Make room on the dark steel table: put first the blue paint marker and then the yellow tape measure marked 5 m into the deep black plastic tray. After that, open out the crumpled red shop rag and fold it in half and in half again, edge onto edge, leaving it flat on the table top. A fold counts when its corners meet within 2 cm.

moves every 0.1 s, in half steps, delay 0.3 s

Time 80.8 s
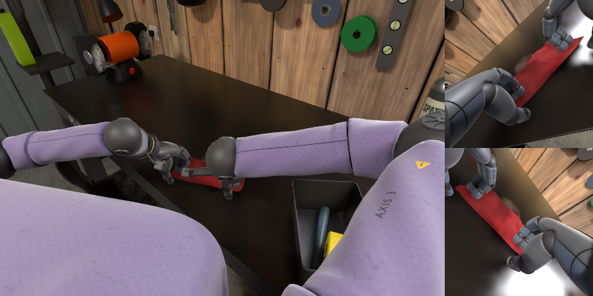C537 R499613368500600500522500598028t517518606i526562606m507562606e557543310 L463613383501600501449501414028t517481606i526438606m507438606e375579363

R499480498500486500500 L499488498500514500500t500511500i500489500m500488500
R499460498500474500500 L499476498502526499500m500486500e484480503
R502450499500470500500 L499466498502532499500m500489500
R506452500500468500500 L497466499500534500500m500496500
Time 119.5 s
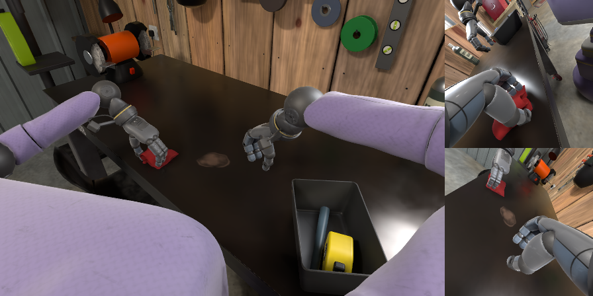C537 R517597375501600500452501588028t517518606i526562606m507562606e568539294 L442613401502600499408502538041t517482605i526426606m507425606e372580362

Lt500502501
Lt500502501i500501501
L495494498t500498500i500504500m500502500
L495476498501502502500t500492499i500507500m500504500
L503458501501504502500t501489498i500509499m500505500
L511450507501506502500t501490498i500509499m500504500
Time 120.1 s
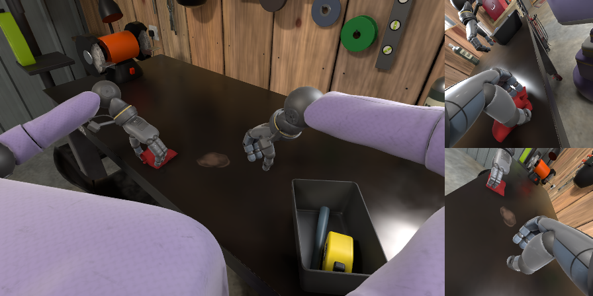C537 R517597375501600500452501588028t517518606i526562606m507562606e568539294 L442613401502600499408502538040t517483605i526428606m507428606e372580362

L524458515501506502500t500492498i500508499m500504500
L534474524500506500500t499504502i500504501m500504501
L525488517i500503501m500503501
Lt499505502i500499501m500499501
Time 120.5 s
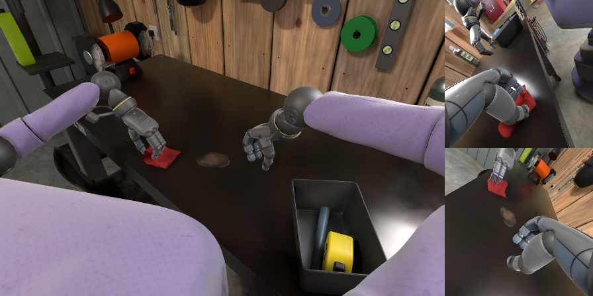C537 R517597376501600500452501588028t517518606i526562606m507562606e568539294 L443607402501600499409501541024t518474604i526435606m507435606e374576363

L497498499t500496499i500504499m500501500
Lt500502500i500502500m500502500
hold
L499496498
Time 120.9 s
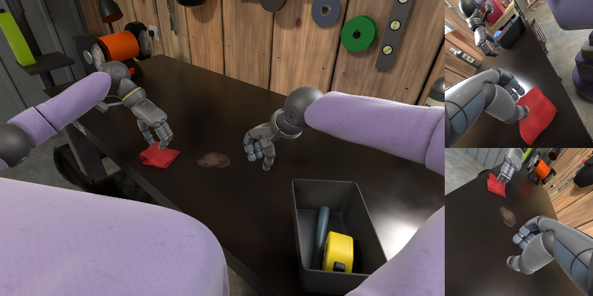C537 R517597376501600500452501588028t517518606i526562606m507562606e568539294 L448603406501600499410501543023t517477606i526439607m507439607e383571364

L513490508500502500500
L531484521502504499500
L529486516
hold
